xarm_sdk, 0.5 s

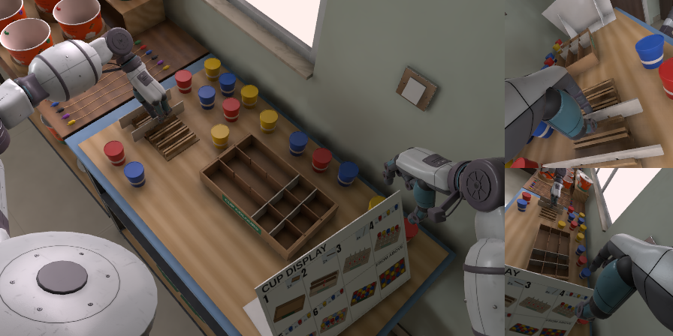R 653 -359 390, 0 0 -100, 64 77 0, 48, tips 22 11 153, 22 104 155, 8 55 93. L 780 395 63, -1 -10 -99, 12 99 -10, 3, tips 21 -42 153, 24 -75 155, 8 -55 93. Camera 112 -285 1169, 49 24 -84, 48 -88 2
right.set_servo_cartesian([653.3, -359.1, 389.6, 179.8, 0.0, 140.2])
right.set_gripper_position(346)
right.move_thumb(21.8, 10.6, 153.4)
right.move_index(21.8, 104.3, 154.6)
right.move_middle(8.5, 54.6, 92.5)
left.set_servo_cartesian([779.5, 394.9, 62.9, -174.1, 0.1, 173.2])
left.set_gripper_position(18)
left.move_thumb(21.3, -41.8, 152.9)
left.move_index(23.9, -74.9, 154.7)
left.move_middle(8.1, -54.6, 93.1)

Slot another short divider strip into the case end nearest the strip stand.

right.set_servo_cartesian([653.3, -359.2, 389.6, 179.8, 0.0, 140.2])
right.set_gripper_position(345)
right.move_thumb(21.8, 11.0, 153.4)
right.move_index(21.9, 104.6, 154.6)
right.move_middle(8.5, 54.6, 92.4)
left.set_servo_cartesian([780.0, 394.4, 62.6, -174.1, 0.1, 173.2])
left.set_gripper_position(0)
left.move_thumb(21.4, -47.9, 153.0)
left.move_index(25.0, -68.7, 154.9)
left.move_middle(8.0, -54.7, 93.3)
